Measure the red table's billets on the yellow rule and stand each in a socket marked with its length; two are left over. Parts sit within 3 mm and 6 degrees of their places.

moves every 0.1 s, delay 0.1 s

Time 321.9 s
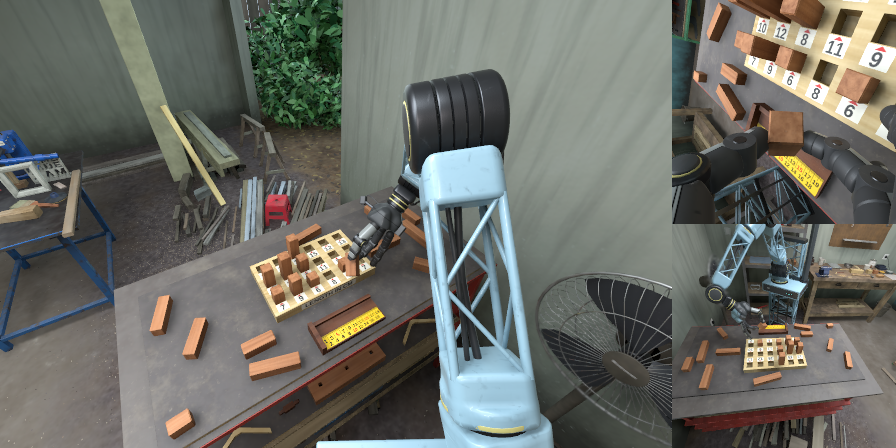C541 R517666402440571462537566565025t500476675i530595676m500524677r470595676e538542341

R513499532529466518500
R514501532529467518500
R513503531529467518500
R512507530528468517500
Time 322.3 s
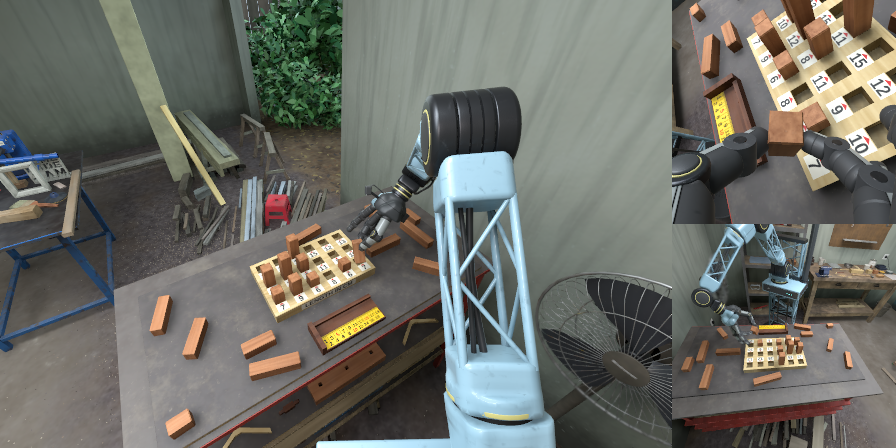C541 R522666416440571462483536592025t500476675i530595676m500524677r470595676e548548348

R510517525523473515500
R507527519517480511500e512525520
R504526510510489506500
R501517504
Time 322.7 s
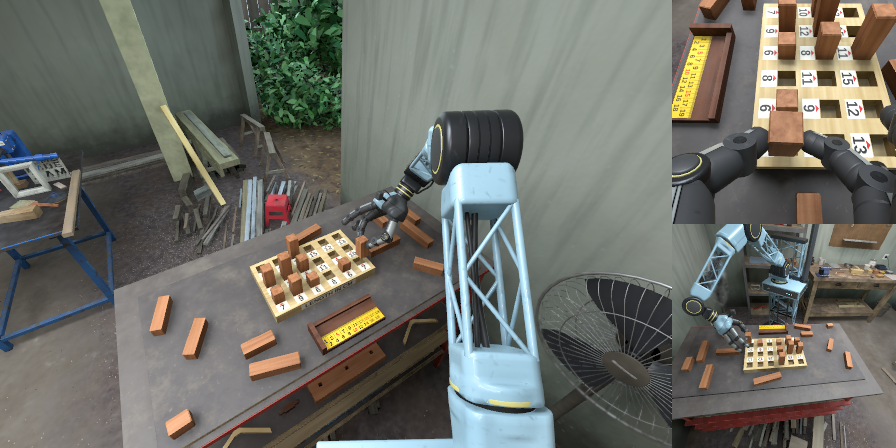C541 R526674425440570462447502585025t500476675i530595676m500524677r470595676e555558356

R501507500
R501503500
hold
hold
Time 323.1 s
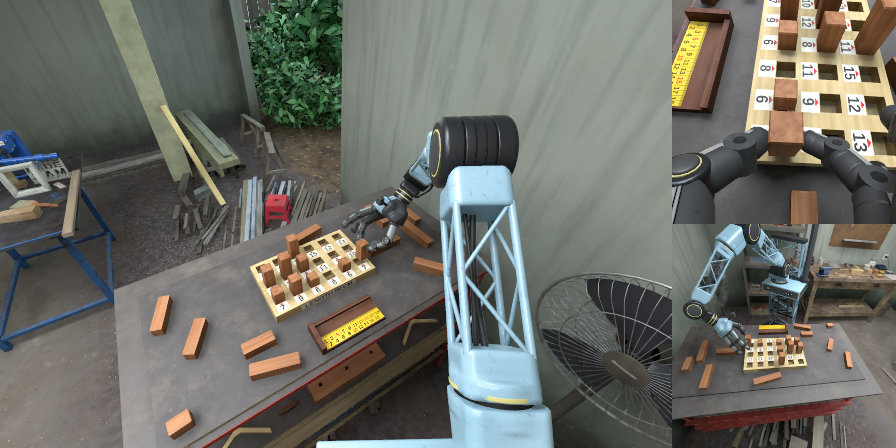C541 R526677426440571462447500585025t500476675i530595676m500524677r470595676e556560358

R496500496502501501500
R492502493504502502500
R494503494
R498504498
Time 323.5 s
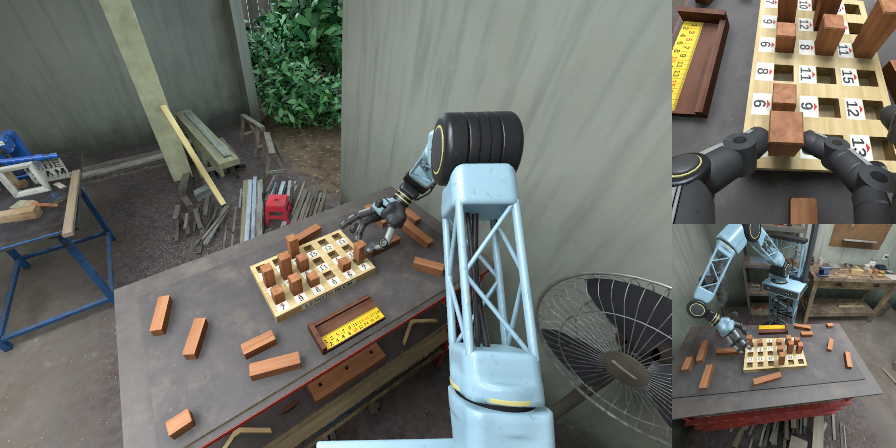C541 R524678424438571466448496585025t500476675i530595676m500524677r470595676e556558357

R500505501
R500505500
R500505499
R501507500
